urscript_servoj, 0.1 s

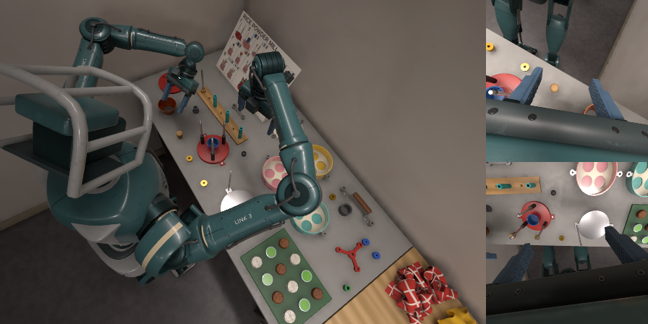R joints 123 29 -98 87 -61 100 -121, 451 -117 382, 0 0 -100, 0 -100 0, 110. L joints 105 41 -109 91 132 -107 54, 368 206 226, -65 -2 -76, -6 100 2, 72. Torso joints 399. Base. Camera 54 -354 1020, 37 23 -90, 68 -73 9
servoj([2.1554, 0.5009, -1.7023, 1.5246, -1.0653, 1.7452, -2.1050]) # right
rq_move(0) # right
servoj([1.8249, 0.7136, -1.9053, 1.5961, 2.3089, -1.8633, 0.9392]) # left
rq_move(88) # left
set_torso([0.399])
set_base([0.000, 0.000, 0.0000])

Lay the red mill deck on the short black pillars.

servoj([1.8151, 0.7932, -1.9268, 1.5589, 2.1655, -1.8092, 0.9125]) # left
set_base([0.000, 0.000, -0.0003])
